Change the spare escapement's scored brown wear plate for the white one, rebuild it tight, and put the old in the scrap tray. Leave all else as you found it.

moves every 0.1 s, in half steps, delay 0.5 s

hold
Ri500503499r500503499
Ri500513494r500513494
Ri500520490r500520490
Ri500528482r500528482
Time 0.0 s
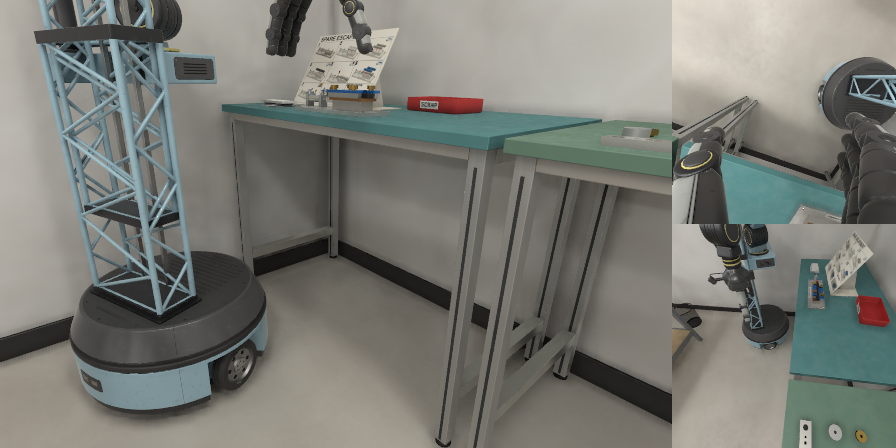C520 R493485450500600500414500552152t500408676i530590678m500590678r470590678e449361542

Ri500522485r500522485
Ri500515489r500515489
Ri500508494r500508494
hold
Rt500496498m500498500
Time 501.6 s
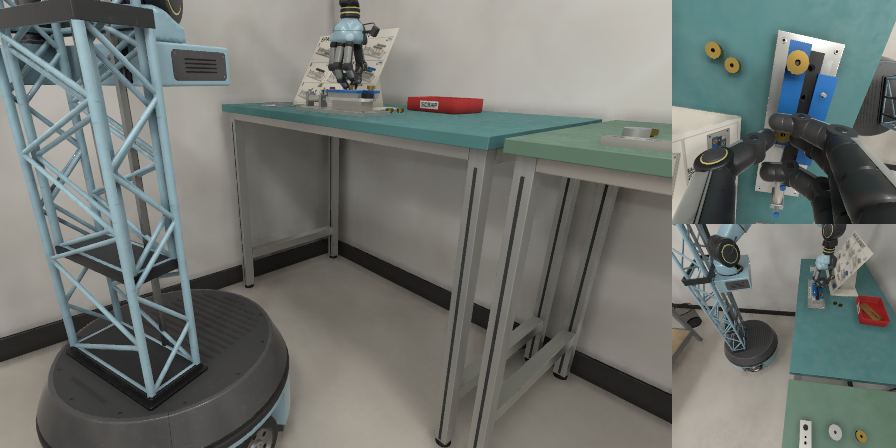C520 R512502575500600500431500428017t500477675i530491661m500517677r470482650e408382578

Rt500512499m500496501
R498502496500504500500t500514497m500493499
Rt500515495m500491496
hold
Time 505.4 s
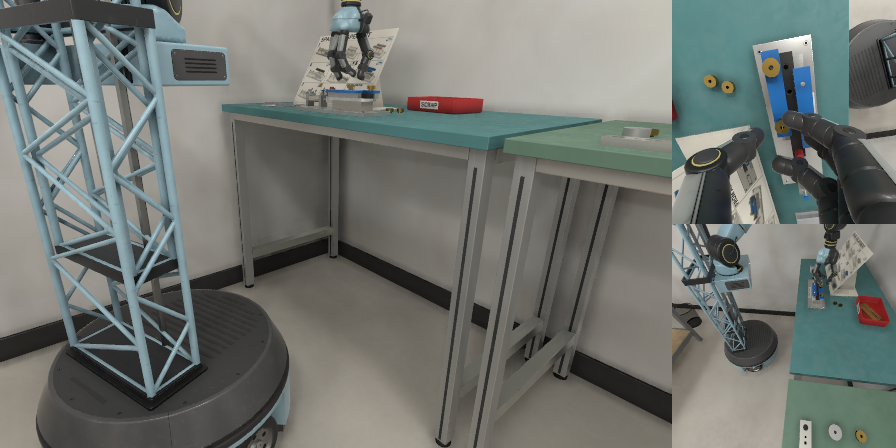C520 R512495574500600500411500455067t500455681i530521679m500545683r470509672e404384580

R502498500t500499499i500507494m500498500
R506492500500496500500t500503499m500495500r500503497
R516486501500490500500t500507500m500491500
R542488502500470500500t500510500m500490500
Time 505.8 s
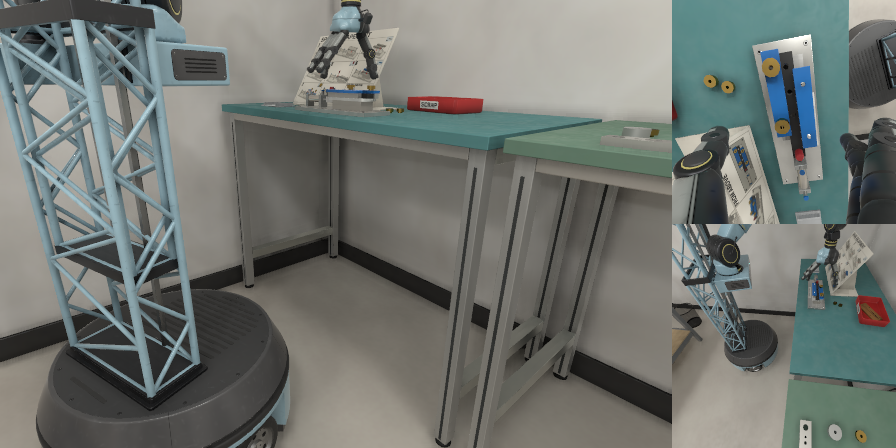C520 R512495574500600500411500455152t500411677i530618663m500589678r470621661e404384580

R570496503500446500500t500511500m500490500
R596500506500426500500t500509499m500490499e595498486
R610500506500414500500t500507499m500489499e607502480
R616504506500408500500t500506499m500489499e613506476
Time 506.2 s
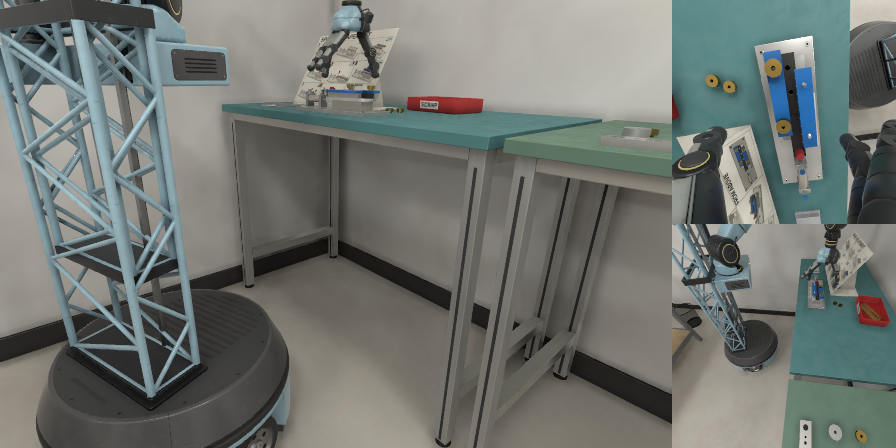C520 R513494574500600500411500454152t500411676i530624658m500586678r470621661e404383580

R616512506502408500500t500506500m500490500e613510472
R598536506502424498500t500507500m500489501e599524482
R572566505502444498500t500508500m500489501e580536493
R540582504502468498500t500509500m500488500e554542506
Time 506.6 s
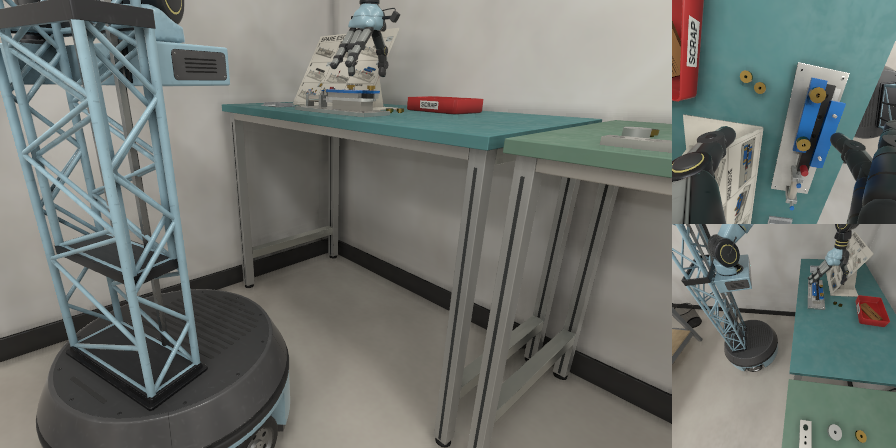C520 R531493576500600499445499416124t500424676i530625657m500571678r470621661e423382577

R516582503t500509500m500489500
R502564500t500509500m500489496
R498544500t500509500m500489491
R500522500t500509500m500488486
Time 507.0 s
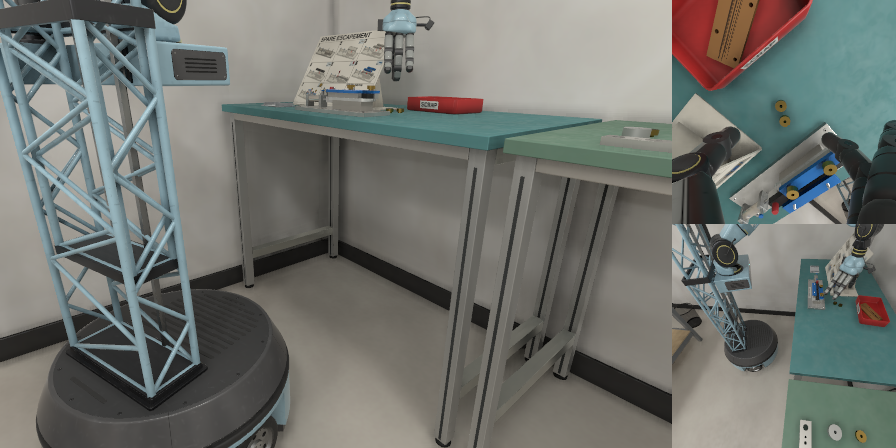C520 R552500577500600499498499400105t500430676i530625657m500559678r470621661e445388573

R498512500t500509500m500489486
Rt500509499m500490490
Rt500510495m500496495
Rt500511490m500497498
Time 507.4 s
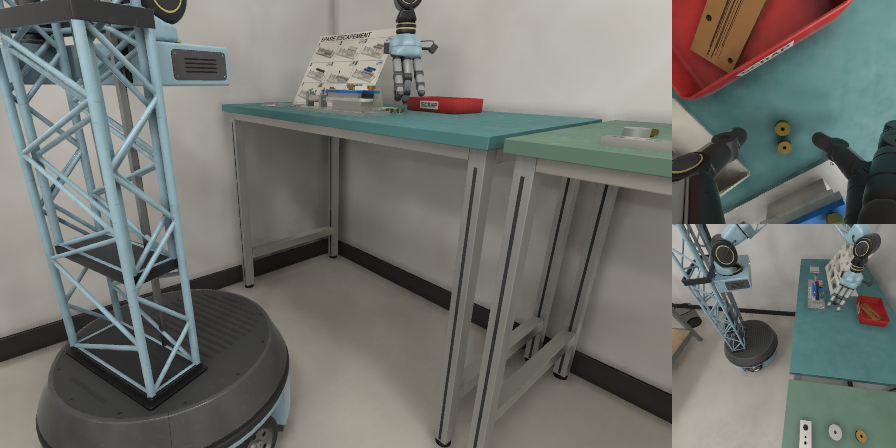C520 R554513577500600500503500400085t500439676i530625657m500546676r470621661e449393575

Rt500511486m500496500
Rt500511486
Rt500510490
Rt500508496m500499500
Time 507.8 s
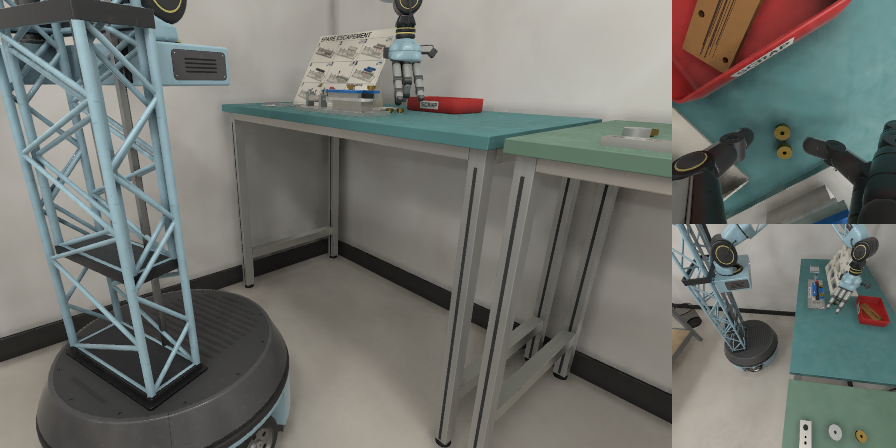C520 R554515577500600500503500400061t500449676i530625657m500532661r470621661e450394575

Rt500501503i500499501m500491496r500502498
Rt500494504i500500499m500500499r500504496
Rt500497499m500501500r500504496
Rt500501498i500501499
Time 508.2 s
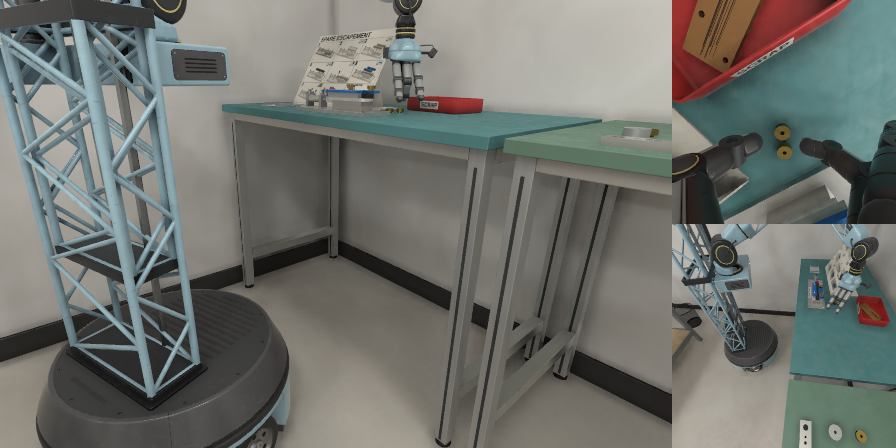C520 R554515577500600500503500400040t500465659i530625657m500528660r470621661e450394575

Rt500503497
hold
Rt500502499
Rt500503500i500503497
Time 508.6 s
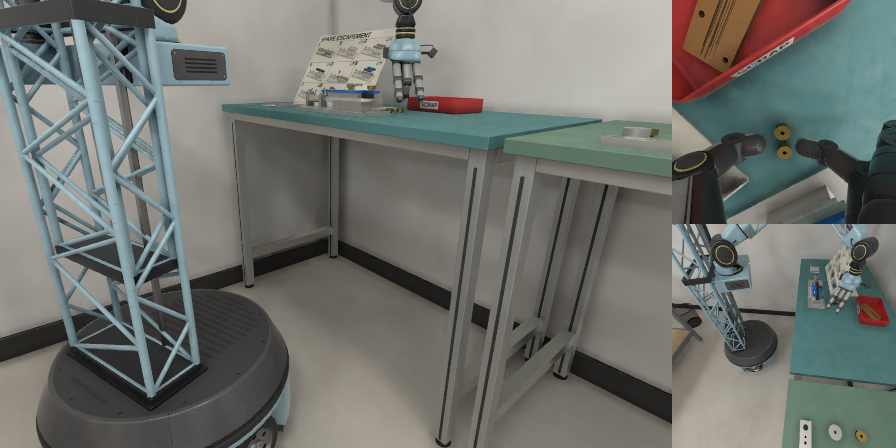C520 R554515577500600500503500400036t500465661i530623659m500525658r470620661e450394575

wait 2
R498510500500492500500i500503497
R498522502500486500500
R498536502500488500500
R498542502500492500500
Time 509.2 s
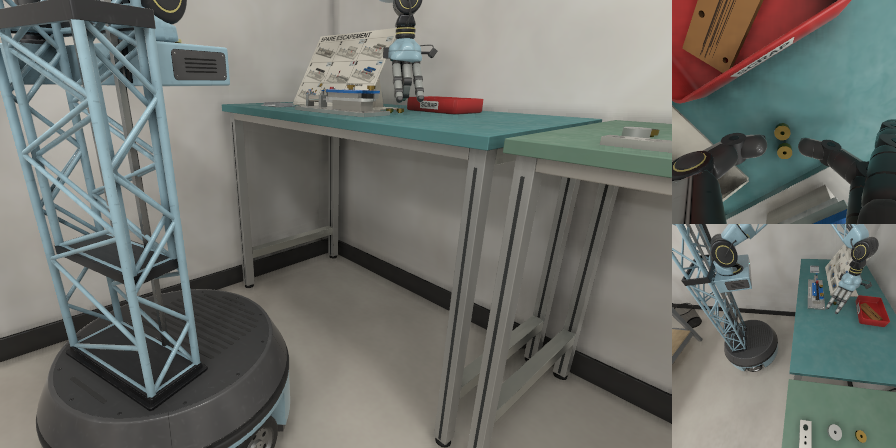C520 R554515577500600500503500400036t500468658i530623659m500528660r470620661e450394575

R498538500
R500524500
hold
R500502500r500502498
